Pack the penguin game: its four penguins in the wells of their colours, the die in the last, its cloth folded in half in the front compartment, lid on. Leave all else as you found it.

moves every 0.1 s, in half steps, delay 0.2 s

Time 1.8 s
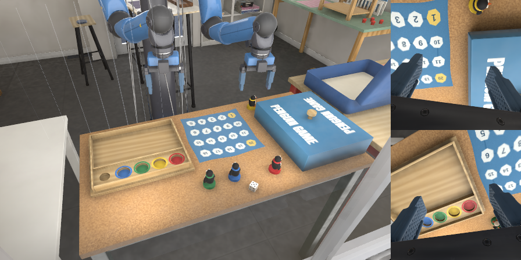C540 R474614437500600500600500509094e428577499 L555625462500600500600500509094e518590528

hold
B501501503
B504504512
B509508525
B513512536
B517515546
B520518556
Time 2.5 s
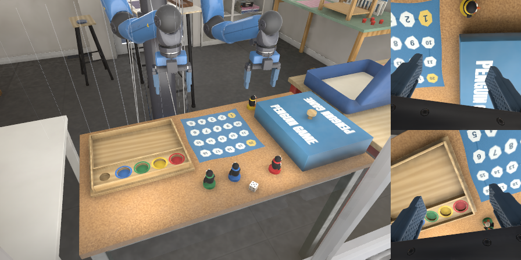C540 R486613436500600500599500516094e437577494 L565625467501600500599499516094e523590530

B522521564
B523523570
R500498503 B524524574
B525525575
B526525575
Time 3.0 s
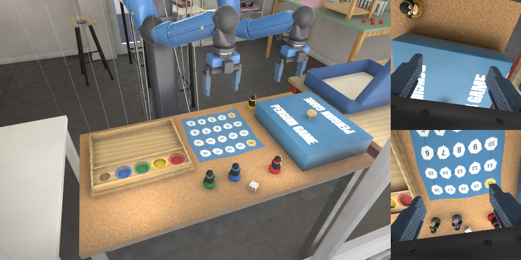C540 R531614438500600500592500540094e468577483 L600625488500600500592500540094e543590539

B525524572
B523522568
B521521563
B518518555
B515514545
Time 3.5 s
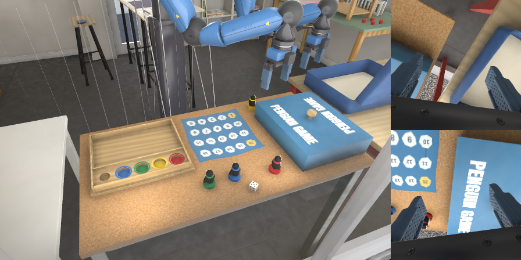C540 R580614456500600500576500565094e504577480 L633625523500600500576500565094e562590554

B512510534
B508507522
B504503510
hold
L496496500
